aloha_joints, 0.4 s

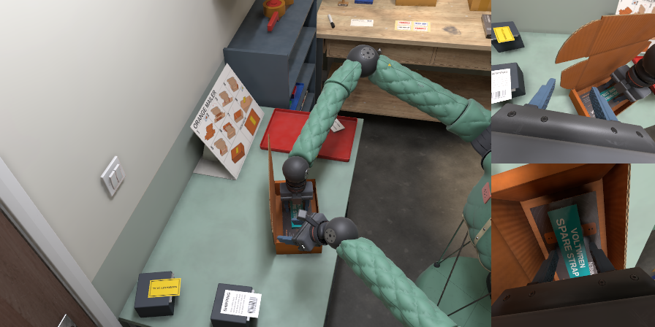R joints 117 27 -117 98 -68 74 -29, 791 -52 51, 0 0 -100, -100 -2 0, 59. L joints 121 54 -109 115 -100 39 -144, 821 159 218, 66 -47 -58, -58 -81 1, 66. Torso joints 451. Base. Camera 817 922 1320, 10 -69 -72, -99 -4 -10
[2.115, 0.938, -1.911, 2.000, -1.742, 0.687, -2.511, 0.60, 2.042, 0.479, -2.044, 1.707, -1.186, 1.291, -0.512, 0.54, 0.451, 0.000, 0.000, 0.000]

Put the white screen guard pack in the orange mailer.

[2.116, 0.937, -1.910, 1.999, -1.740, 0.689, -2.511, 0.60, 2.130, 0.555, -2.019, 1.757, -1.135, 1.370, -0.564, 0.56, 0.450, 0.000, 0.000, 0.000]
